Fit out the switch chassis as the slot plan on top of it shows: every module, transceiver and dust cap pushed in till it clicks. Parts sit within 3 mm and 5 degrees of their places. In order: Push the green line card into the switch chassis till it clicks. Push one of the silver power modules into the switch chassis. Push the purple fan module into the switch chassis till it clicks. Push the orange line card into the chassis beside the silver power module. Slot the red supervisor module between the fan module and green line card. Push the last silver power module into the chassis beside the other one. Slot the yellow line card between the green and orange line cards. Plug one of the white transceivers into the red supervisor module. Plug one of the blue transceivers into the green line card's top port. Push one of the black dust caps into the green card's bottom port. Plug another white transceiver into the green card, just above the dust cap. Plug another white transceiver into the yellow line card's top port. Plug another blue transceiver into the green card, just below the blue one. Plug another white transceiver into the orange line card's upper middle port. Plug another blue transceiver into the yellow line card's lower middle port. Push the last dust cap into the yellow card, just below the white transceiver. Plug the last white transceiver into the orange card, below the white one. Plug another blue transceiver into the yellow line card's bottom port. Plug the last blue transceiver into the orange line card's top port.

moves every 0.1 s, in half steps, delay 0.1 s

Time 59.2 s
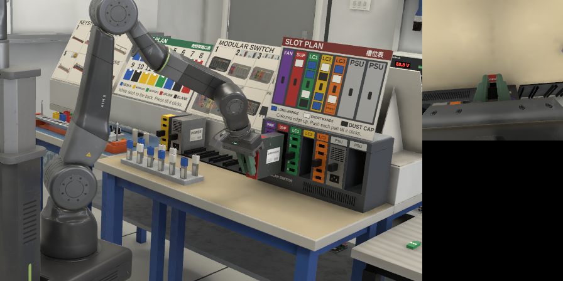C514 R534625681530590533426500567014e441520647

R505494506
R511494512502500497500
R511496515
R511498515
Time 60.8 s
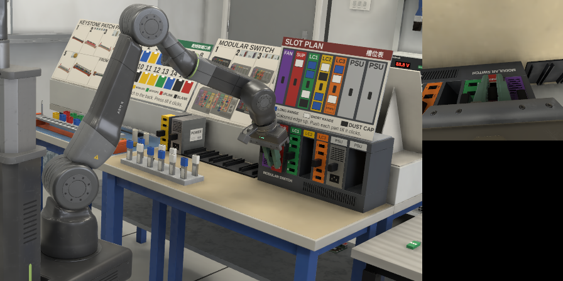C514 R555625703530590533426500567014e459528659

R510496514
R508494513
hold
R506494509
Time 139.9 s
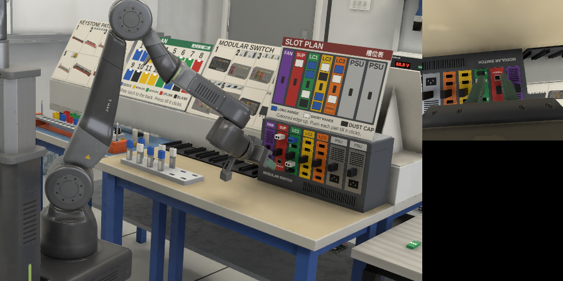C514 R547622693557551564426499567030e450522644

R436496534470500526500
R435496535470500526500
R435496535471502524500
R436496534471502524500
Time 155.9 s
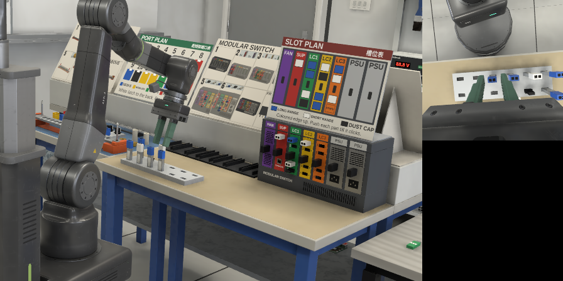C514 R469619717477594475426500567030e432522665

hold
hold
R499514497
R499526497
R498530499
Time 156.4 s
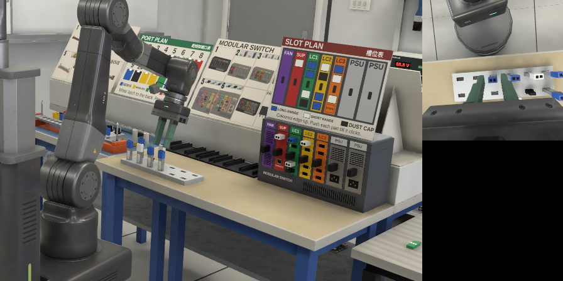C514 R469621716477594475426500567030e433522665

R498528499
R498524499
R500520500
hold
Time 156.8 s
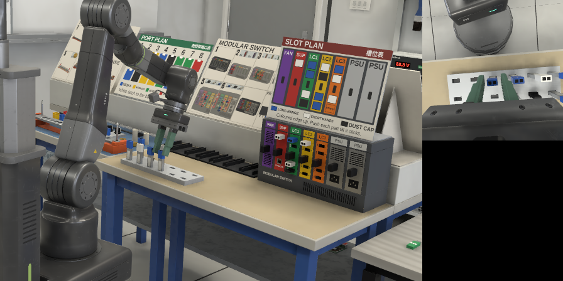C514 R469627716477594475426500567030e434523668

R499502497
hold
R498500499500500500470
hold
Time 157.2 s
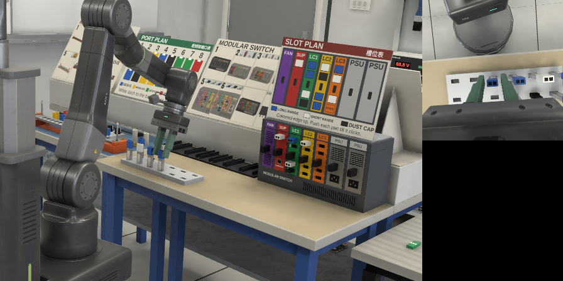C514 R469628716477594475426500567030e434523669

hold
hold
hold
hold
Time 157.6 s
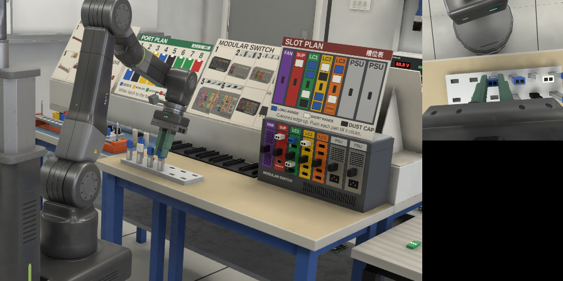C514 R469628716477594475426500567019e434524669

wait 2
R501476498
R502452497
R513446492506500495500
R525458485511500491500
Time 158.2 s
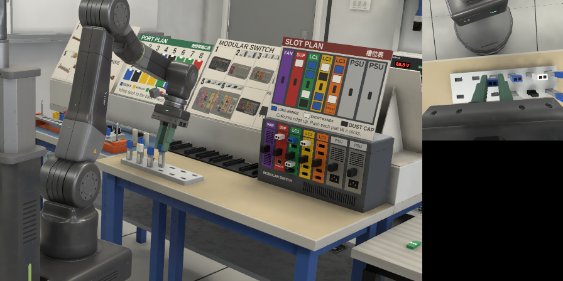C514 R470622716478594476426500567018e433523667

R541474479517500485500
R552490473522500479500
R559498470526500476500
R562498470527500475500
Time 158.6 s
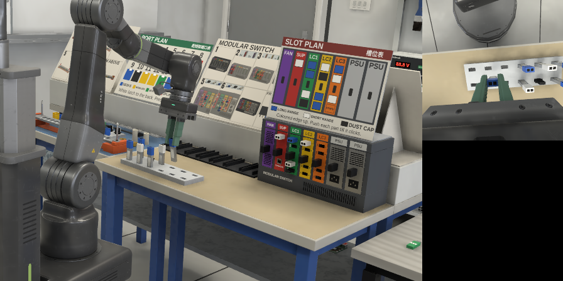C514 R479617712490599489426500567018e430520657

R565498469527500475500
R565496469528500473500
R565496469528500473500
R562494470526500472500
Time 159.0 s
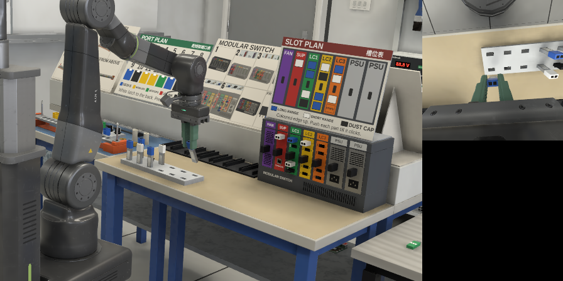C514 R493617705508599510426499567018e426518647

R562494470525500474500
R562494470527500475500
R565494469527500475500
R565494469528500473500
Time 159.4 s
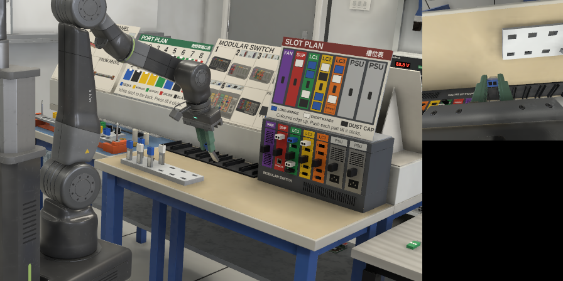C514 R507616699525592529426500567018e422518641

R562494470528500473500
R562492470527502475500
R563492468527502475500
R563492468527500475500
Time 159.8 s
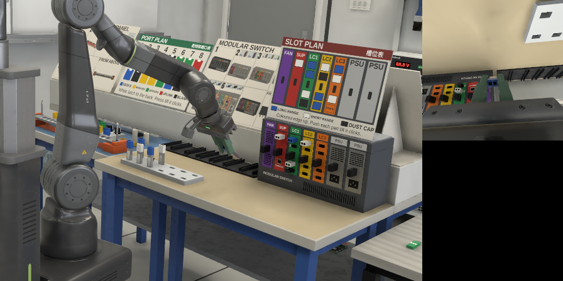C514 R520614692541578546426500567018e422518639

R561490467527500475500
R559490467527500475500
R560490469527500475500
R559488470527500475500
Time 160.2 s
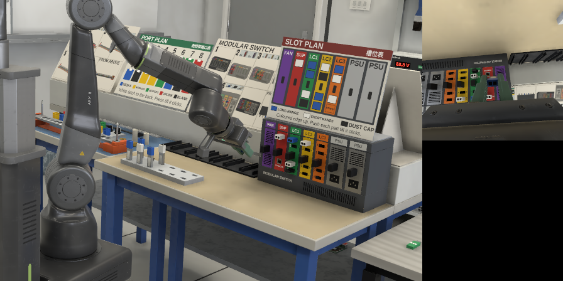C514 R534613685554559560426500567018e428518640

R555488472526498476500
R551488479522498479500
R552490499516500484500
R551494521512500489500
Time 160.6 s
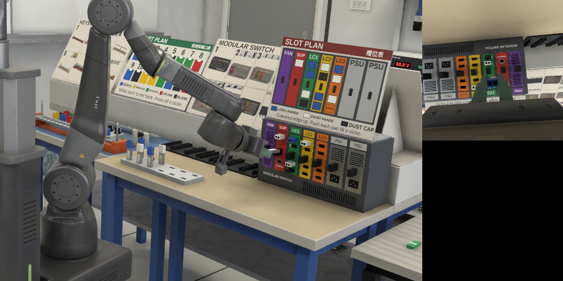C514 R546611680562539568426500567018e441520638

R542496531506500495500
R528498526
R510498517
hold
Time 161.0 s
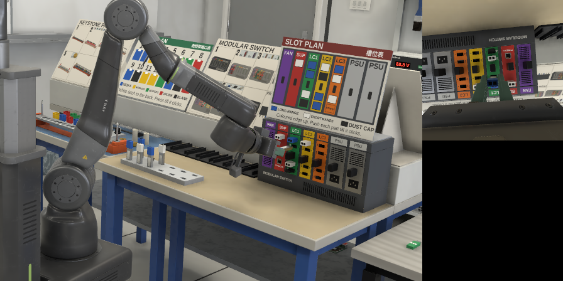C514 R554610685563534570426500567018e450522639

hold
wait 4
R496498502
hold
hold
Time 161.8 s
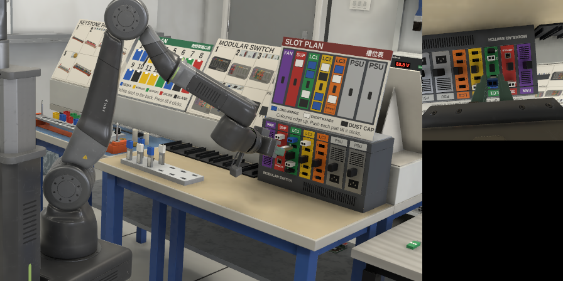C514 R554610686563534570426500567018e451522640

hold
R501498503
R504500505
R505500506
R506500509501500498500
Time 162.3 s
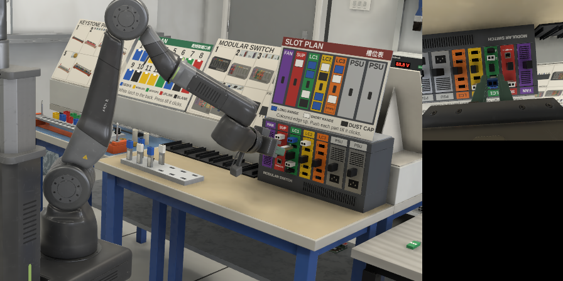C514 R554610686563534570426500567018e451523640

R506500509
R507500507
R507498507
R506498509
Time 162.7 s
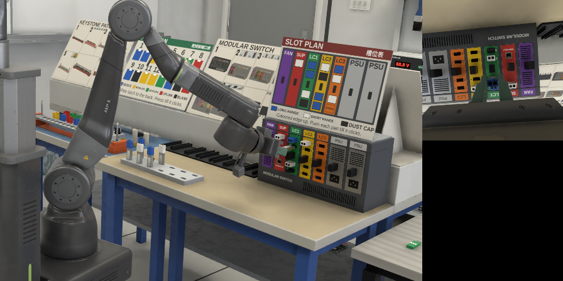C514 R556611688563533570426500567018e453523640

R503498509
R503498509
R506498509
R506500509
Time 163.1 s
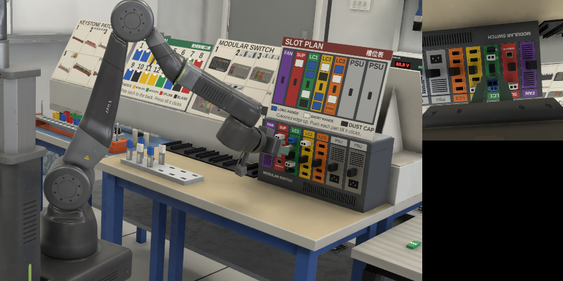C514 R558610690563533570426500567018e454524641

R506500509
R506498509
R506498509
R504498508
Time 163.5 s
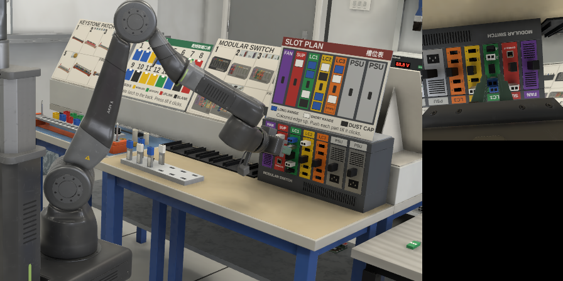C514 R559611691563533570426500567018e456524642

R504498508
R505500511
R507500512
R507498512
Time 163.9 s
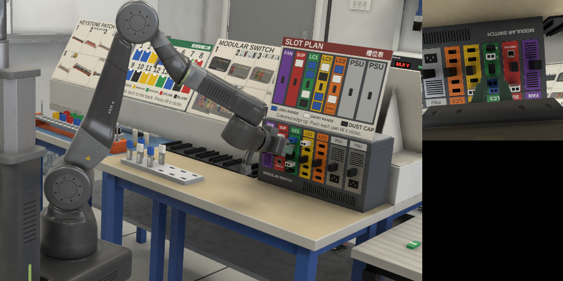C514 R561610693563533570426500567018e457525642

R507498512
R507500512
R510500514
R511500515
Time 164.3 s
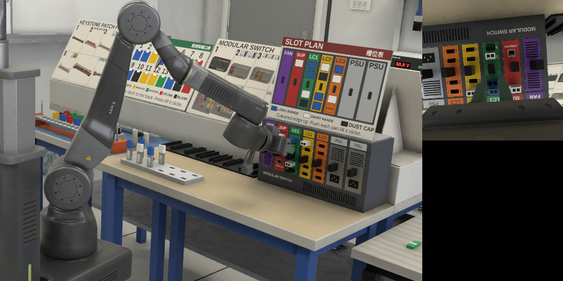C514 R562610694563534570426500567018e457525643

R511500515
R510500514
R510500514
R510500514
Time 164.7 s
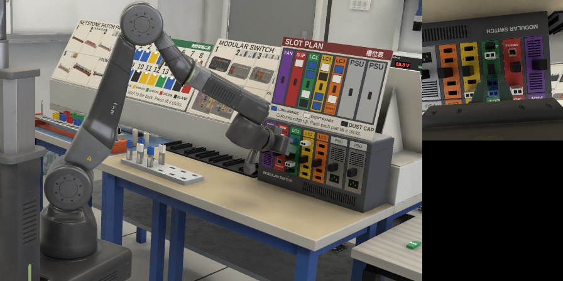C514 R564610696563533570426500567018e459526644

R509500516
R509500516
R508500513
hold
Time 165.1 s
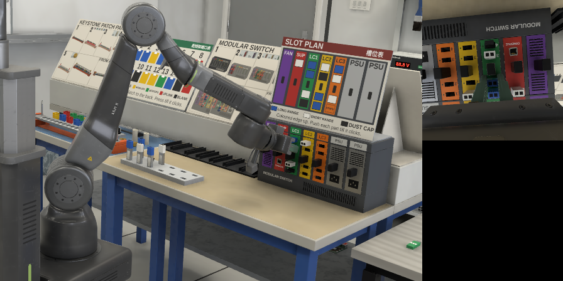C514 R565610698563533570426500567018e460526645

hold
R503500507
R499500502500500500514
R497500501500500500512
hold
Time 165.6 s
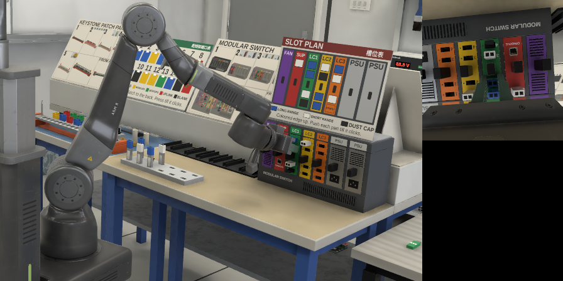C514 R565610698563533570426500567018e460526645

hold
R494498498
R479498481
R463498462
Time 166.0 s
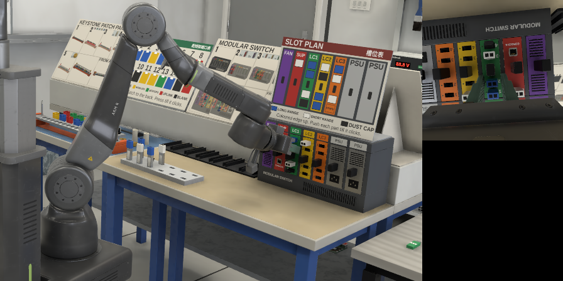C514 R565611698563534570426500567030e460526645

R449498458498500503500
R440502467493500507500
R437504493487500513500
R439506519480500518500
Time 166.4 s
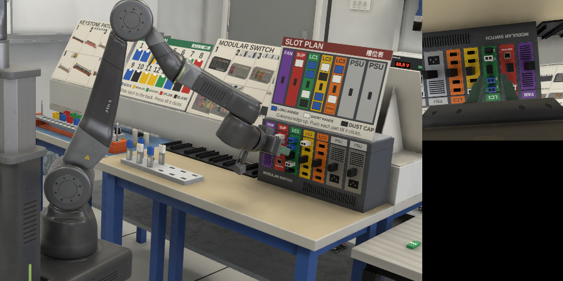C514 R555611690563537569426500567030e451523641

R435508535475498522500
R430508539471500524500
R427506540470500526500
R427506540470500526500
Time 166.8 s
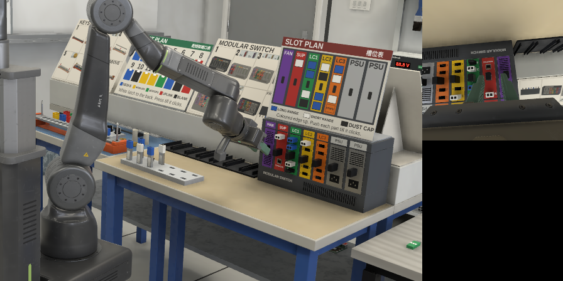C514 R541613696555557561426500567030e438520644

R429506541470500526500
R427508540472502527500
R428506538473502525500
R426506537471500524500
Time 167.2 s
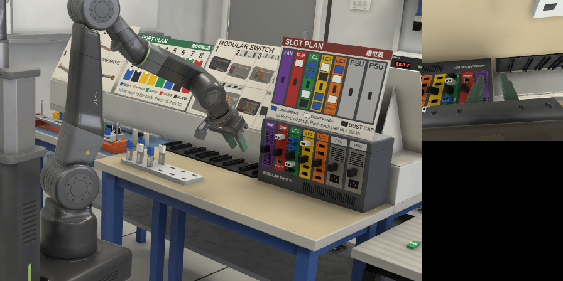C514 R526614705542578547425499567030e429518645

R426506537470500526500
R426504537470500526500
R426504537472500527500
R424504537472500527500
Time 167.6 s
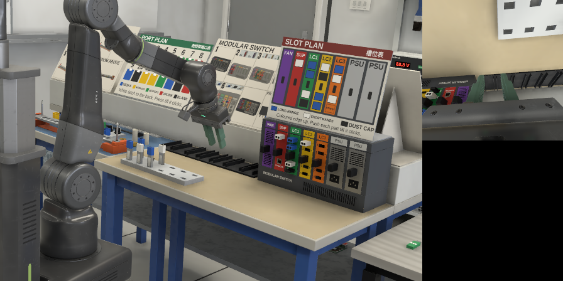C514 R510615713526592528426501567030e428519648

R424504537472500527500
R424504537472500527500
R424502537474500528500
R424502537472500530500
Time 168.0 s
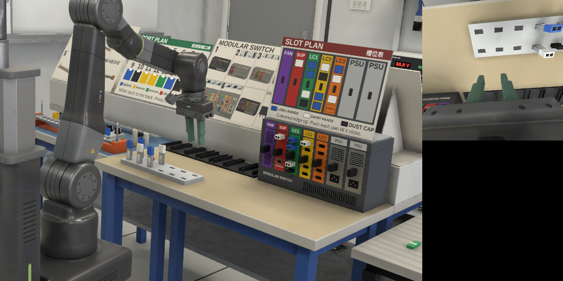C514 R494616720509599508426501567030e430520655

R425500539471500529500
R426500537472500527500
R431502533476500525500
R442504528480500523500
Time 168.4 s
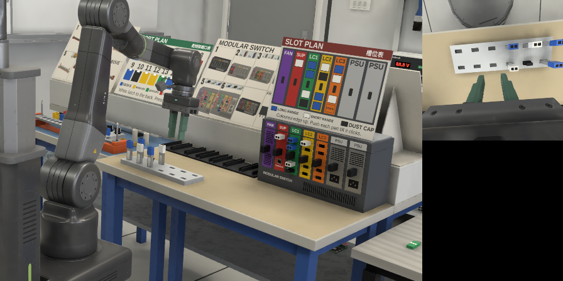C514 R478616729490599487426501567030e433523667

R459512521486500517500
R475518512492500512500
R486512503495500507500
hold
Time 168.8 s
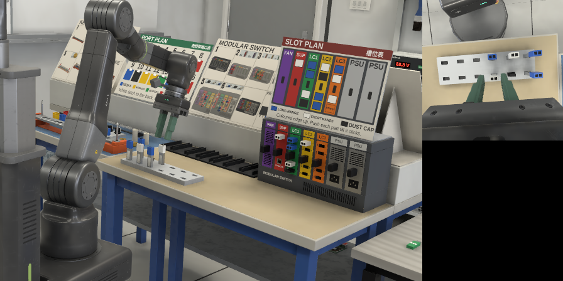C514 R469619733478594476426500567030e435526676

hold
R500500500
R500502500
R500512500
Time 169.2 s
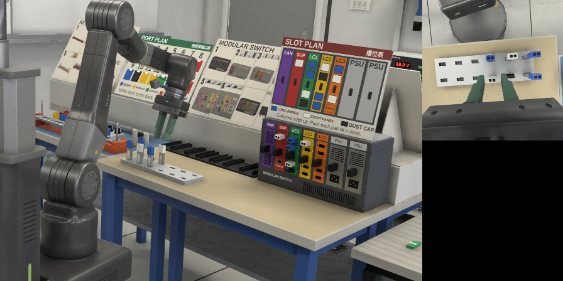C514 R468619734477594475426500567030e435527677

R499524497
R499528497
R499526497
R499524497
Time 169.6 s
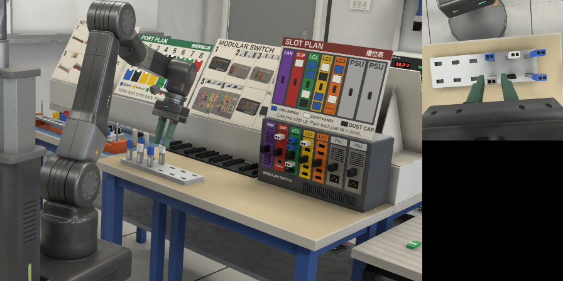C514 R468624733477594475426500567030e436527679

R499520497
R499510497
R498502499
hold
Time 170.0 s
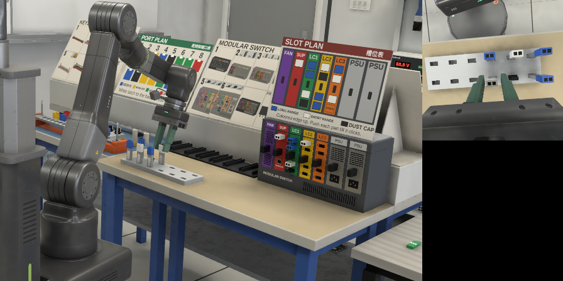C514 R468628733477594475426500567030e437528680

R500498500500500500470
hold
R499500497
hold
hold
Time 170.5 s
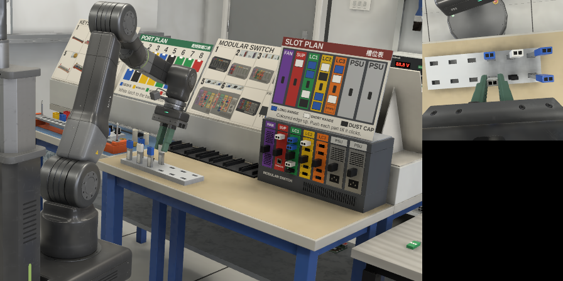C514 R469628733477594475426500567019e437528681

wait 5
R499498497
hold
hold
R499500497
hold
R499494497
R499476497
R503454495501500498500
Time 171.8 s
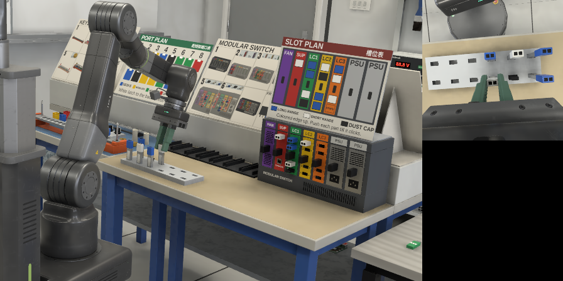C514 R469627733477594475426500567018e437528680

R515448486506500495500
R530456477511500491500
R549476463517500485500
R563492454522500479500
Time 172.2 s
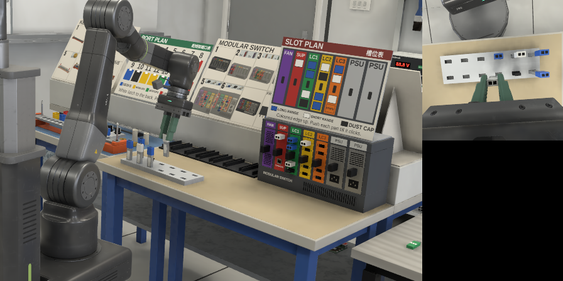C514 R473618730482596480426499567018e435525673

R572498445526500476500
R576496443527500475500
R578496442528500473500
R578496442528500473500
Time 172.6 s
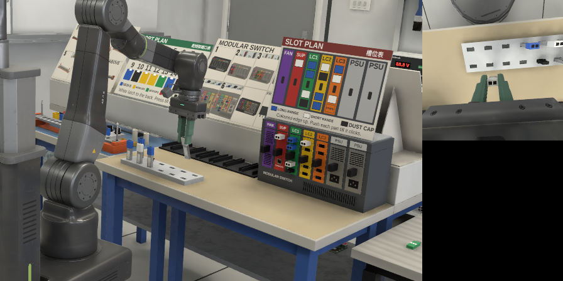C514 R489617719498600499426499567018e432521660

R578496442527500475500
R577496444525500474500
R577494444526500472500
R577494444528500473500
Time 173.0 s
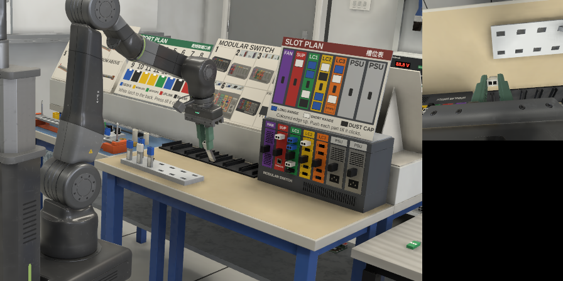C514 R506617707516597519426500567018e429519648

R578492442528502473500
R580492443527502475500
R578492442527500475500
R578492442527500475500
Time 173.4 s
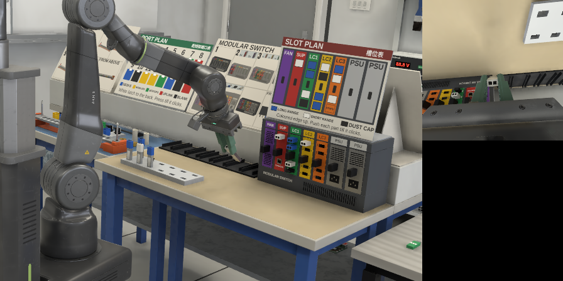C514 R522615694533586538426499567018e427518643

R577492441528502473500
R576492443527502475500
R576492443527500475500
R576490443527500475500
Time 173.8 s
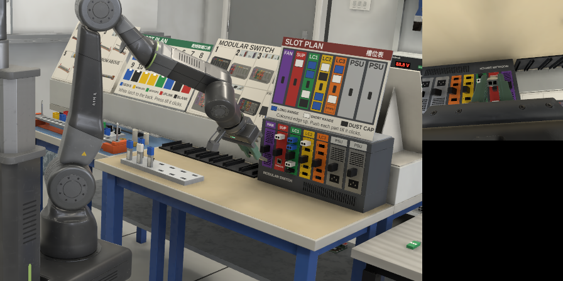C514 R539614682548569554426499567018e433519642

R574488442527500475500
R573488443527500475500
R569488448524500475500
R563490458522500479500
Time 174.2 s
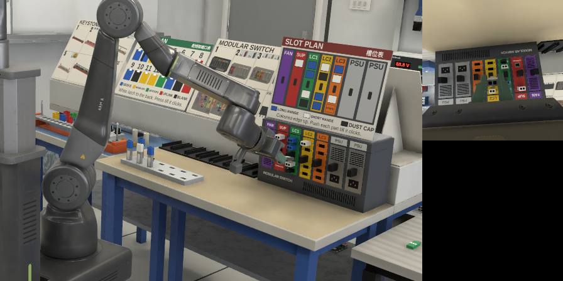C514 R555612670559548565426499567018e447521638

R559490485516500484500
R555494511511500488500
R542496527
R528498526
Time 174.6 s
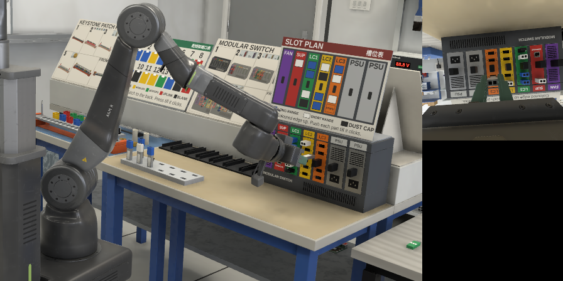C514 R568610668563534570426500567018e460526634

R511498515
hold
R497498501
hold
hold
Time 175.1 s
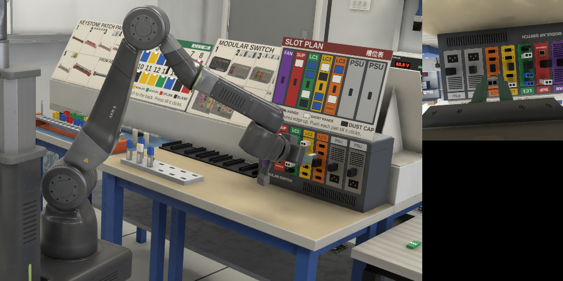C514 R571610670563534569426500567018e463527635

hold
R498498503
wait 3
R499498502
R503498507
